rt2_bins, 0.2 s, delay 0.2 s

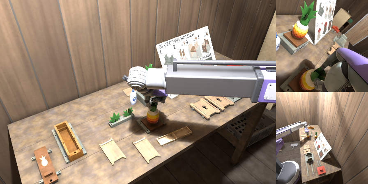R 465 545 125, 1 2 -100, 43 -90 -1, 7, tips 16 28 121, 16 67 123, 7 33 71, -8 28 64, -17 31 57. Base. Camera -199 818 756, 75 -23 -62, -29 -96 -1

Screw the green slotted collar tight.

0 128 128 128 128 127 126 255 128 128 128 128 128 128 128 128 128 128 128 128 128 128 128 128 128 128
